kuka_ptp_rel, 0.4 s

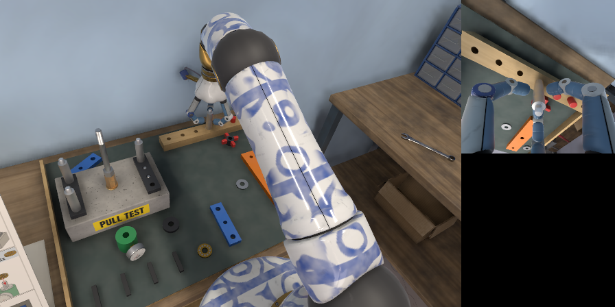R joints -3 60 -26 62 25 64 66, 651 -106 847, -1 0 -100, 1 -100 0, 30, tips 0 -23 132, 20 12 133, -19 11 132. Torso joints 516. Base. Camera 42 229 1453, 56 -40 -73, -47 -88 11

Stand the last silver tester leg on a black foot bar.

GRIP(14.3)
SET_thumb({thumb_x 0.0, thumb_y 8.0, thumb_z 0.3})
SET_index({index_x -7.0, index_y -3.8, index_z 0.8})
SET_middle({middle_x 7.1, middle_y -4.2, middle_z 1.0})
